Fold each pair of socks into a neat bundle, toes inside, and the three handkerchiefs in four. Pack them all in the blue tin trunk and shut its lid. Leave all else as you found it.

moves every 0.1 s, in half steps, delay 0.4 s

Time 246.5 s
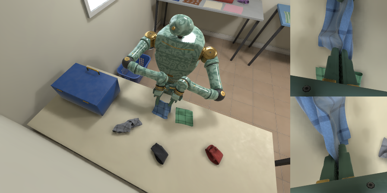C557 R526725381492588454463454419003e468675443 L549720375469591474539537584002e633695383

R511524524 L512528529506500498500
R511522524e502500499 L512528529506500498500
R511522524e502492496 L511528527506500498500
R509516518e502492496 L509524521
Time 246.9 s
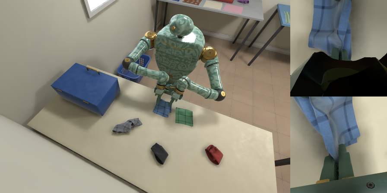C557 R529731387491587452463452420003e469679443 L552726382470592475539536585002e637699386

R507512512e502494496 L507516515502500499500
L503508508502500499500
R501502504
hold
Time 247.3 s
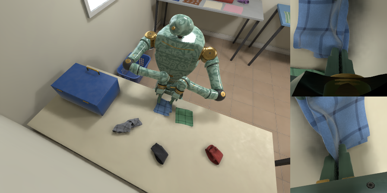C557 R531735391491587452463452421003e469679443 L555732387471593479540532586002e639702387

hold
hold
hold
hold
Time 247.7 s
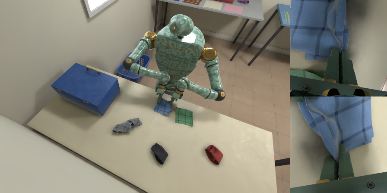C557 R532737392491587452463452420004e470678442 L555734388471594480540531586002e639703388

L500500500
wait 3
R502498503 L504496505
R503496508502500499500 L505494509
R504494512503500498500 L507492515502500499500
R505496513505500496500 L509492518503500498500
R507496515506500498500 L512494521505500496500
R507498515506500498500 L510496520
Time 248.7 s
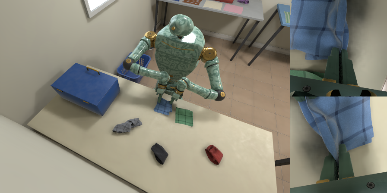C557 R532737393491587452463452420004e470678442 L556734389471594480540531586002e639703388

R507498515504500499500 L510498520504500499500
R508500517504500499500 L510502520504500499500
R509502518506500498500 L510504520503500498500
R508504517505500496500 L510506520503500498500
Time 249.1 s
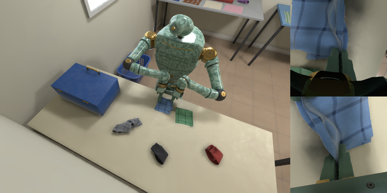C557 R534736396493589455462456419003e469678442 L558732393473595482540528587002e640701387

R505504513503500498500 L508508517
R505504509503500498500 L506508511502500499500
L504504505502502499500
R500500503 Le501506504
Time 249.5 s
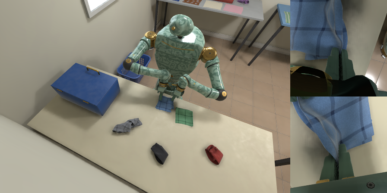C557 R535736399494591458462459417004e470678442 L560733396473595484540526588003e641701387

hold
hold
R503500508503500500524 L502500506502500499523
R507500515506500498500 L505500509503500498500
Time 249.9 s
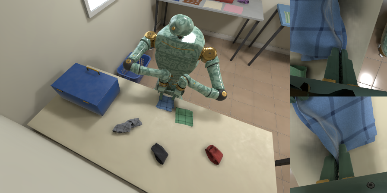C557 R536737400495591460461461417004e470679442 L560734398474595486541524588003e642702388

R510498523509500495500 L507500515506500498500
R512496529513500495500 L508498519508500497500
R515494532513500495500 L509498521509500495500
R516494533513500495500 L509498518511500494500
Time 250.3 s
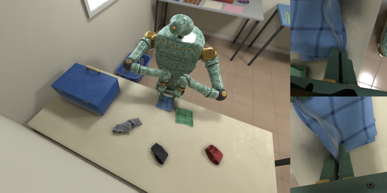C557 R536737401495592460461462416006e470679442 L561734399474596486541524588011e642702388

R515494532513500495500 L511494517511500494500
R515492529512500493500 L512490519511500494500
R511488527512500493500 L511486514512500496500
R504482525513500495500 L511484507510500497500
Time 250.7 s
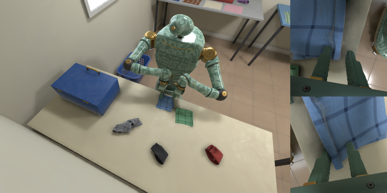C557 R539736407499595469460471413028e470680442 L562734403477597492542517589026e642700387

R500476520513500495500 L511478501509500495500
R498472517512500496500 L513472500509500495500
R493472513511500494500 L512468499509500495500
R492472509509500495500 L512470499508500497500
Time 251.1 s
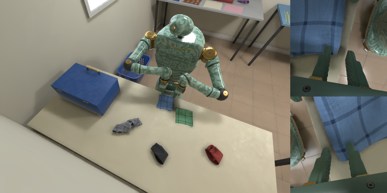C557 R542735413503597477459480411028e470681443 L565733405480598499542509590026e642698386

R491474507508500497500 L510472497506500498500
R488474504506500498500 L509474495504500499500
R485474504506500498500 L509476493503500498500
R484474502506500498500 L510478490503500498500e506488498
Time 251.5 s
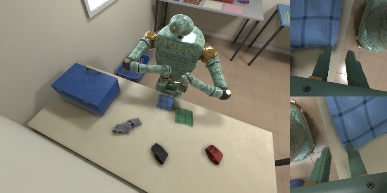C557 R541729416507599485458489410028e468679444 L567727405483598506542502591026e643693384

R483476501506500498500 L509478488504500499500
R482476499506500498500 L509480488504500499500
R484480499 L505484491
R488486501503500498500 L505490494502500499500
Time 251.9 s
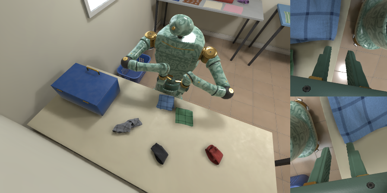C557 R538723417509599491458495409028e465676445 L569721404485598509542498591026e645687383

R493494501 L503494498
hold
hold
hold
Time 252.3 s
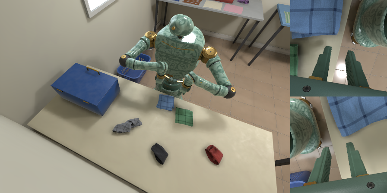C557 R535719417511599494458499409028e462673447 L571718401486598512542495591026e646685383

R501494502e502488499 L501494502e502486499
R501480502e502476503 L501482502e507454499
R501464502498500501500e507464509 L501464502497500500500e511424504
R502450503e508454514 L501450502e509412508
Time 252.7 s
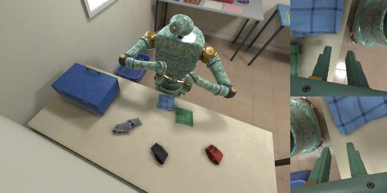C557 R534718417512599495458500409028e462674448 L571717401486598512542495591026e646685383

R501446504e508450514 L500444503e509416511
R501450502e507454515 L500450500e507428512
R500456500e507456515 L500456500e507436512
R500458500e507458515 L500458500e505442513
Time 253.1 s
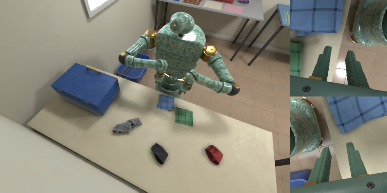C557 R534711417511599494458499409028e463666449 L571711401486598511542496591026e648671383

R500456500e507456515 L500456500e504440512
R500460500e507456515 L500460500e504442512
R500474500e505466513 L500472500e504450512
R500490500502500499500 Le501470507
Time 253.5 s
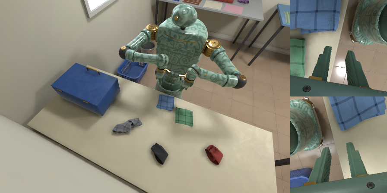C557 R534703417511599494458499409028e464659452 L571702401486598511542495591026e649660385

hold
R499500498500500500500
R500496500
L501496502500500500500
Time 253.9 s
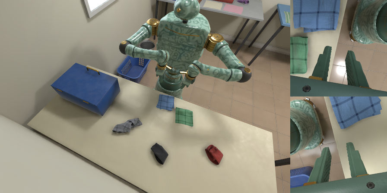C557 R534696417511599494458500409028e465650455 L571695401486598511542495591026e650648387

hold
B502497500
B507492500
B512487500
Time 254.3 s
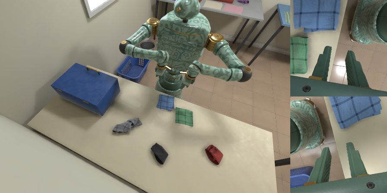C557 R534696417511599495458500409028e465650455 L571695401486598512542495591026e650647388

B516482500
B519478500
B522476500
B523475500
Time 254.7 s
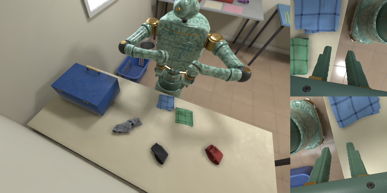C557 R532696416511599495458500409028e464650454 L569695400486598512542495591026e648647387

B523475500
B522476501
B519478500
B516482500
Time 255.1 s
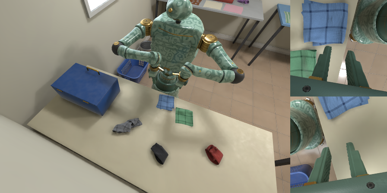C557 R518696412511599495458500409028e449650450 L555695396486598512542495591026e634647383

B512486500
B508492500
hold
hold
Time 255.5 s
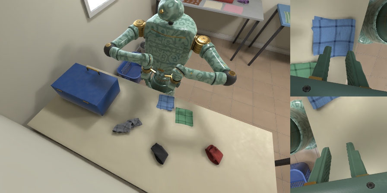C557 R507696409511599495458500409028e440650447 L544695393486598512542495591026e624647380

hold
hold
L498500501
hold
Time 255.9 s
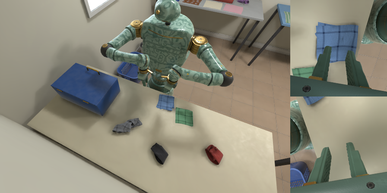C557 R503696407511599495458500409028e435650445 L540695392486598512542495591026e619647378

hold
hold
hold
R495500506501494502500 L489502486500500500512
R490502513501488504500 L474506470497500500500
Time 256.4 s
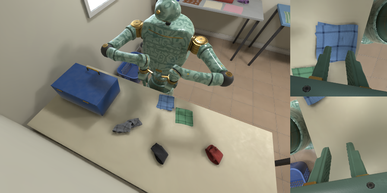C557 R503696407511599495458500409028e435650445 L540695392486598512542495591026e619647378

R484502518502484506500 L459512454
R479502522502480509500 L450516443494498499500
R477504523502476509500 L446520438
R477504523502476509500 L448522439494498499500
R476502521503476508500 L447522442
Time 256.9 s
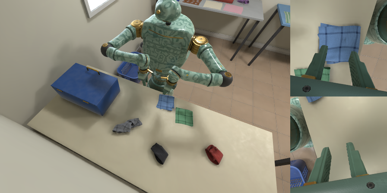C557 R502696409510599496462500408028e434649446 L538696389486598511542495591038e616647378

R476500518503476508500 L449524444496498501500
R477500516502472506500 L447526445496498501500
R477498516501470504500 L445528446
R477498516500466503500 L444530447496500501500
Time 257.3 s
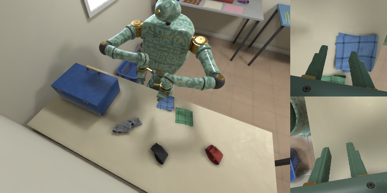C557 R497697414504600498480499402028e431645449 L525700375488599508541498591038e602651375

R477500513500464503500 L443534446
R479500512501464502500 L444536447498498501500
R479500512500464500500 L445538452
R477498510500464500500 L452538459498498501500
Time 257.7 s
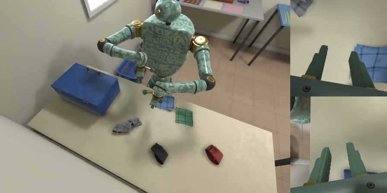C557 R492697417501600500500500400028e428642452 L514706363488599507540499591038e589654376

R479498509500464500500 L460538465
R481498508500464500500 L471536472
R482500506500462500500 L478536479
R482498504501462502500 L482534484
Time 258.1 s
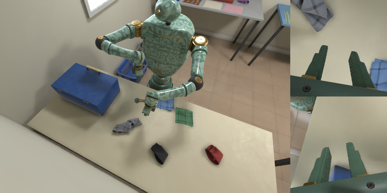C557 R488697419500600500524500403028e425641455 L504713353488599507540499592038e577657378

R485498504501464502500 L483532485
R487498503500464500500 L487532487
R487500503500464500500 L491530492
R490500503500472500500 L494524495
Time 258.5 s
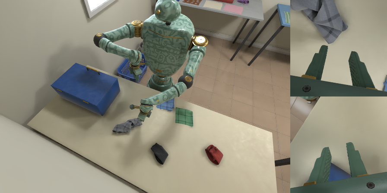C557 R484697421500600500549499413028e422638459 L497721347488599507540499592038e564660384

R494498502500480500500 L498516497
L500508500
L500502500498498501500
R501500502
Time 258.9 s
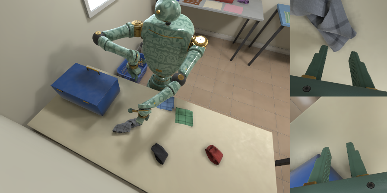C557 R481697421500600500571500429028e421636461 L494728345487599506539499592038e554661389

R501500502500500500500
L501500502
R500510500e498520497 L500512503502500499500e498524501
R500526500e494546492 L500530503e503556498
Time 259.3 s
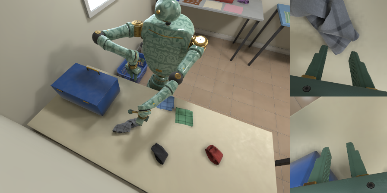C557 R480697421500600500577500436028e420636462 L494730344487599506539500592038e551662391

R500538500e493560491 L500542503e512580493
R500532500e494552489 L500530497e513576495
R501516502e495536494 L502512499e504554502
L501498502e498524507
